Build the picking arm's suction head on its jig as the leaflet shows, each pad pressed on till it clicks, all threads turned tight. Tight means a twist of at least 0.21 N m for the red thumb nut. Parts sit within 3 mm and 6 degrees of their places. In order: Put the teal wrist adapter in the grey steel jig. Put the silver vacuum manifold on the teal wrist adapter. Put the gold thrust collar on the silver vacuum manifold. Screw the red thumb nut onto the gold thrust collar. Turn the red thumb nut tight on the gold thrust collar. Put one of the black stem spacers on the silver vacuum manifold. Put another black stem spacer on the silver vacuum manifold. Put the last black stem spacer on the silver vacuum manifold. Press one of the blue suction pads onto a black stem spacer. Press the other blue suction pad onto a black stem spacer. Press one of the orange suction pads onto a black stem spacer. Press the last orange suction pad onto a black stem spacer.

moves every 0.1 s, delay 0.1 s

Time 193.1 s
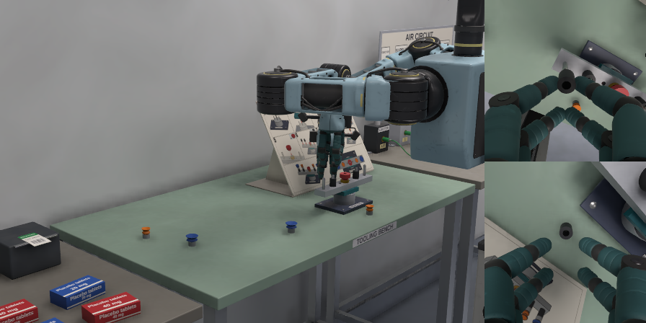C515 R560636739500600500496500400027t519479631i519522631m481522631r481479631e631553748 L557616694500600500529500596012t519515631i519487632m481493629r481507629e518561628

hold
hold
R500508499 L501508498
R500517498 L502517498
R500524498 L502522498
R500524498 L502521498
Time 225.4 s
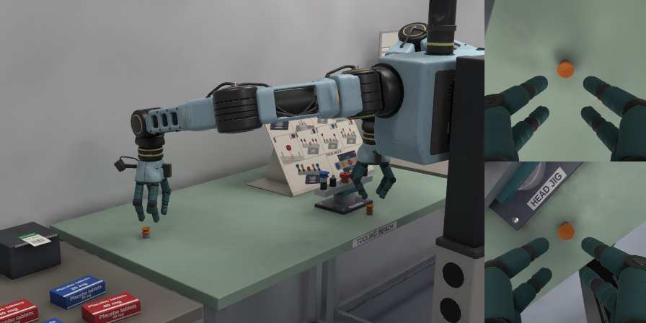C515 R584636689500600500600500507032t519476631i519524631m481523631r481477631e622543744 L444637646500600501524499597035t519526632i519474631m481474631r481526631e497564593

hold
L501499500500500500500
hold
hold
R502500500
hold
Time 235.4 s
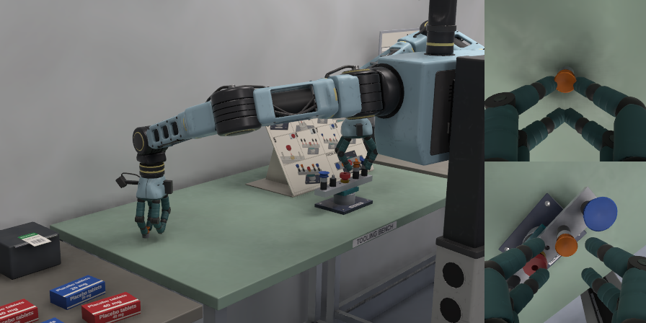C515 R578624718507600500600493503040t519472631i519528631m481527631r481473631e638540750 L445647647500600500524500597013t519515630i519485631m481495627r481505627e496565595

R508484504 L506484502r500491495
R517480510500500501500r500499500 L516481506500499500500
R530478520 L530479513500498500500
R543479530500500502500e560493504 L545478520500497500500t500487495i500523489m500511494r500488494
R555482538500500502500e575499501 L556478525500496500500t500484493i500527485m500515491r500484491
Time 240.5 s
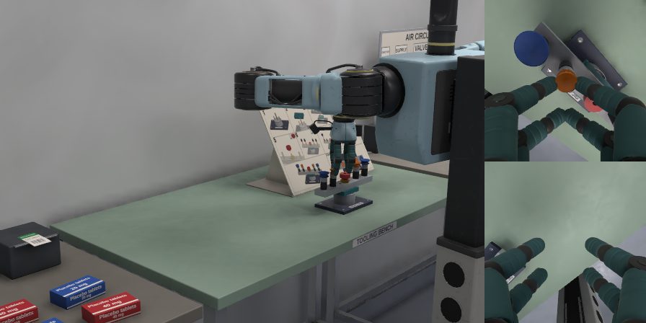C515 R615616745499600500600501503040t519472631i519528631m481528631r481472631e691548745 L566624703500600500498500600014t519516630i519486630m481494627r481506627e505564657

Lt500502500i500498500m500498500r500502500
Lt500504500i500496500m500496500r500504500
Lt500507500i500494500m500489501r500510501
Lt500507501i500493501m500488503r500512503
Lt500503501i500495501m500488503r500511503
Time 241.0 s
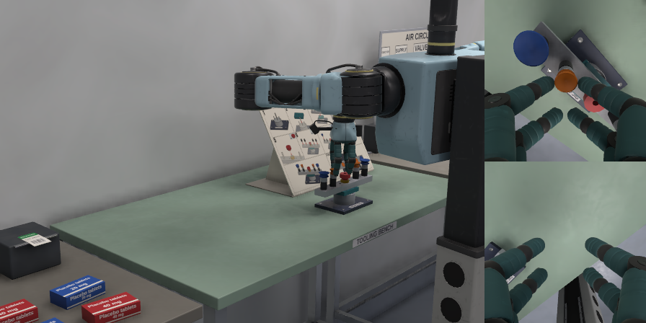C515 R615616745499600500600501503040t519472631i519528631m481528631r481472631e691548745 L566624703500600500498500600027t518523631i519479631m481486628r481515628e505564657

Lr500508502
L499499498m500495501r500505501
L497499499m500497501
L497498499r500502501
hold
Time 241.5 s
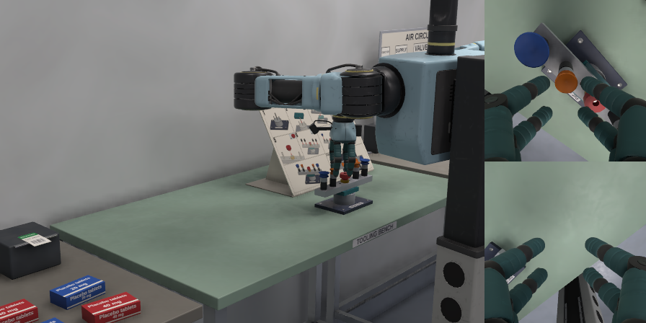C515 R615616745499600500600501503040t519472631i519528631m481528631r481472631e691548745 L565624703500600500498500600030t518523631i519477631m481478631r481522631e505564656

Lm500499500
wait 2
Lt500488500i500512500m500512500r500488500
hold
Lt500492500i500511500m500511500r500489500
Lt500492496i500514494m500511495r500488495
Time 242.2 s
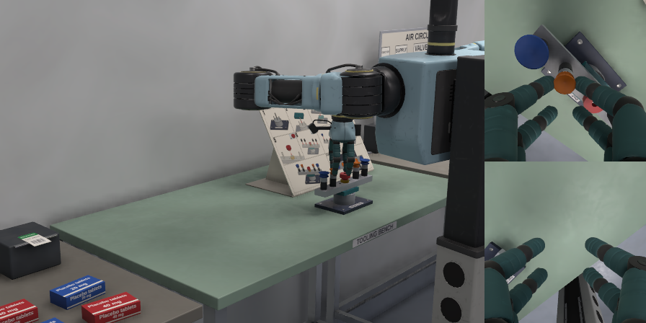C515 R615616745499600500600501503040t519472631i519528631m481528631r481472631e691548745 L565624703500600500498500600017t518516632i519483632m481487631r481513631e505564656

Lt500481490i500530483m500524486r500475485
Lt500475486i500536476m500529480r500470479
Lt500477488i500534479m500522485r500477484
L500501499t500475486i500537475m500525482r500475482
L500503499t500474485i500540472m500527480r500473480
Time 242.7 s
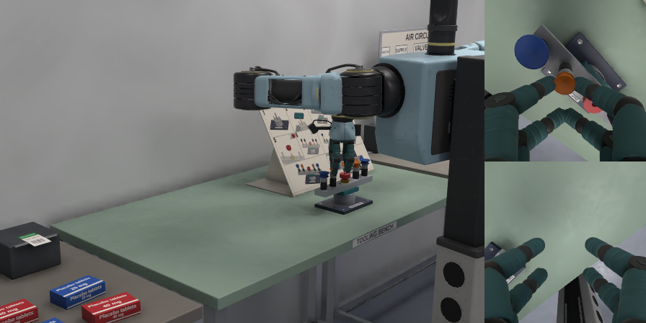C515 R615616745499600500600501503040t519472631i519528631m481528631r481472631e691548745 L565624703500600500498500600013t518514630i519485631m481495627r481505627e505564656

L500505498i500540471r500472479
L500506498t501473484i500541470m500528479r500472478
L499508498i500541469m500529478r500471477
L499508499m500529477
L499508499i500541469
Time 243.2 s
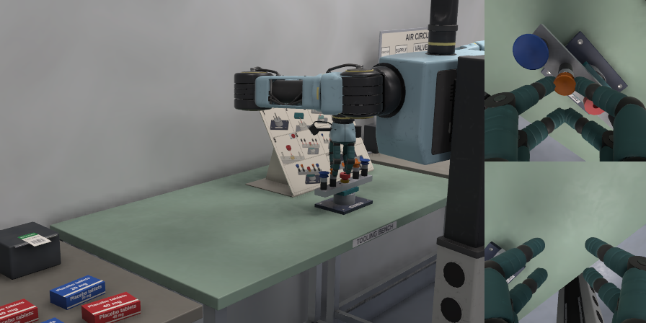C515 R615616745499600500600501503040t519472631i519528631m481528631r481472631e691547745 L565625703499600500498500600012t519514629i519485630m481495627r481504627e505564657

L499508499i500541470
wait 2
L499504499
L499500499
R499499499 L499499499
L499498499
L499498498
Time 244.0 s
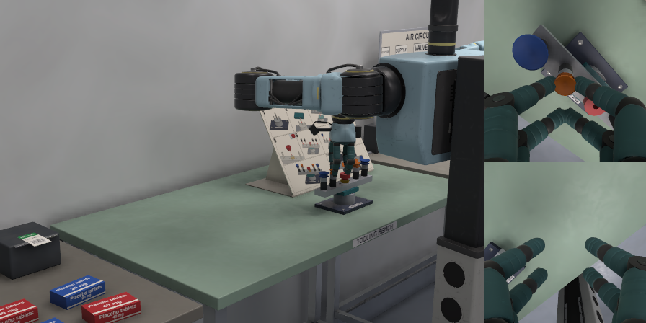C515 R615616745499600500600501503040t519472631i519528631m481528631r481472631e691548745 L565625703499600500498500600013t519514629i519485630m481495627r481505627e505564657

hold
hold
Lt500478489i500533480m500523484r500477484
Lt500492497i500512495m500508495r500491495
Lt500501500i500499500m500499500r500501500
Lt500503500i500497500m500497500r500503500
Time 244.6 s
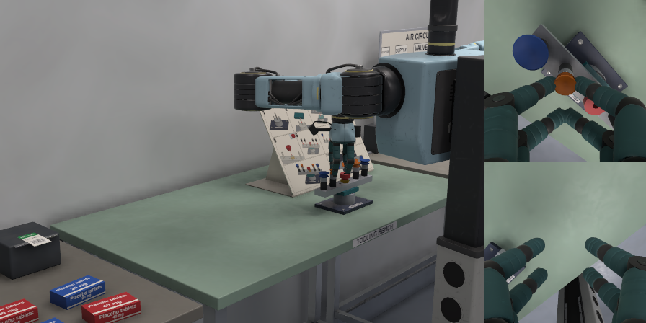C515 R615616745499600500600501503040t519472631i519528631m481528631r481472631e691548745 L565625703500600500498500600015t519516630i519485630m481494627r481505627e504564656

Lt500504500i500495500m500496500r500505500
L500499499t500512500i500488500m500485502r500516502
Lt500513500m500483503r500518503
Lt500507501i500493500m500485503r500516503
Lm500490502
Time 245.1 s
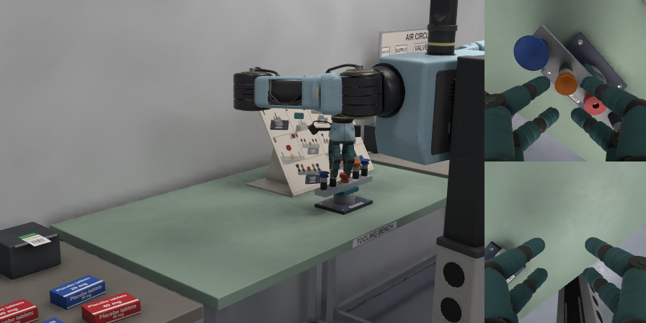C515 R615616745499600500600501503040t519472631i519528631m481528631r481472631e691548745 L565625703500600500498500600039t519529630i519474631m481480629r481520629e505564656

Lr500505501
L500499498
L500494498
L498488497r500501500
L492483494
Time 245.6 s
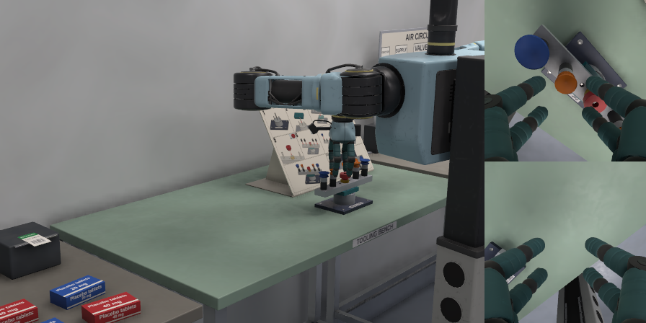C515 R615616745499600500600501503040t519472631i519528631m481528631r481472631e691548745 L565623703500600500498500600039t519528631i519473631m481473631r481527631e504564656

L483480489
L469479481e480487468
L457479473e476488453
L448480467e475489442
L442480464e477491432
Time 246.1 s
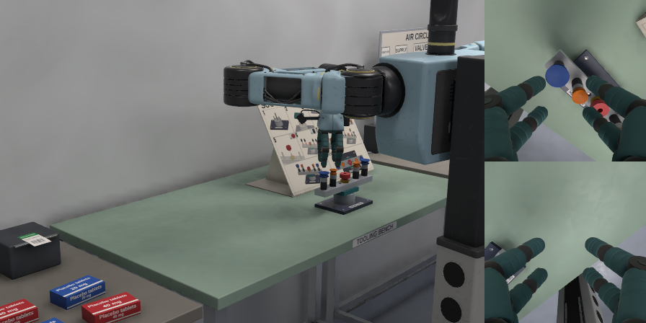C515 R615616745499600500600501503040t519472631i519528631m481528631r481472631e691548745 L552615695500600501498499600039t519528631i519473631m481473631r481528631e497559642

L440482463
L440483463
L444485465
L450487468
L460490475
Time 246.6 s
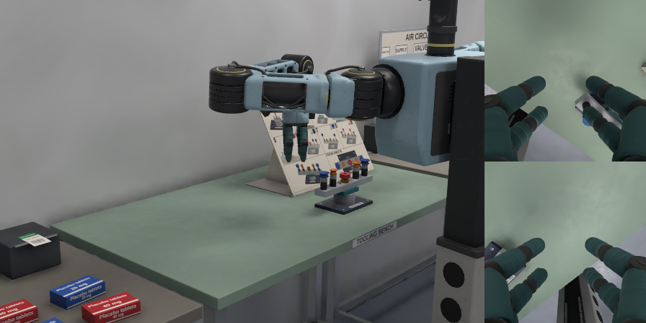C515 R615615745499600500600501503040t519472631i519528631m481528631r481472631e691548745 L528608680501600501498499600039t519528631i519473631m481473631r481528631e492557612

L470492481
L483495489
L492498494
hold
hold
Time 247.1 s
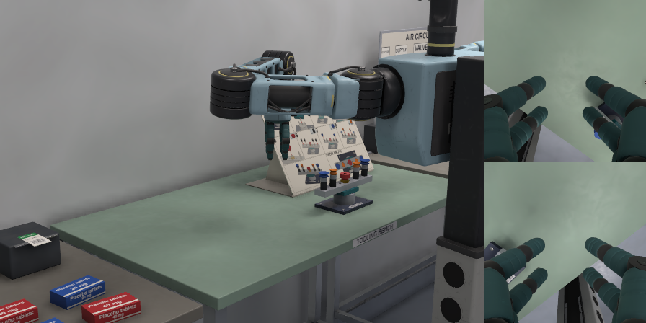C515 R615616745500600500600501503040t519472631i519528631m481528631r481472631e691548745 L520606675500600500498500600039t519528631i519473631m481473631r481528631e493558604

hold
hold
hold
L501500500
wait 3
L501499499
hold
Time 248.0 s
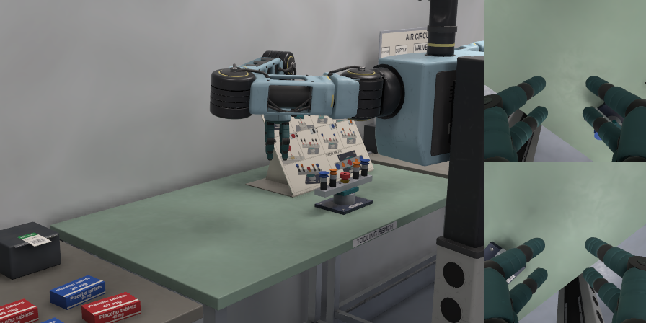C515 R615616745500600500600501503040t519472631i519528631m481528631r481472631e691548745 L520606676500600500498500600039t519528631i519473631m481473631r481528631e493558604

hold
hold
hold
hold
hold
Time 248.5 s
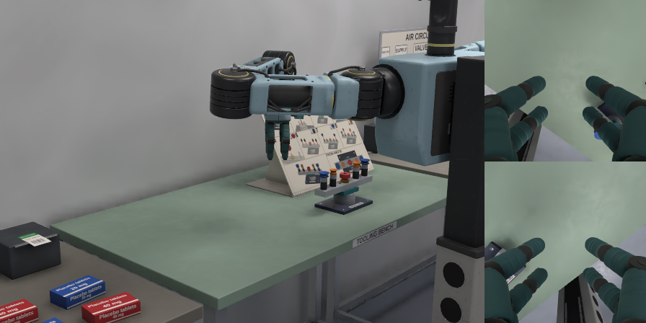C515 R615616745500600500600501503040t519472631i519528631m481528631r481472631e691548745 L520606676500600500498500600039t519528631i519473631m481473631r481528631e493558604

done
